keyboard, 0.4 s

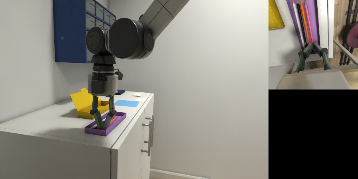R -89 199 504, 0 100 0, 97 0 -24, 5. Camera 219, 1 17 99, 100 -4 0

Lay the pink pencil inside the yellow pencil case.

> f4 s3 x5
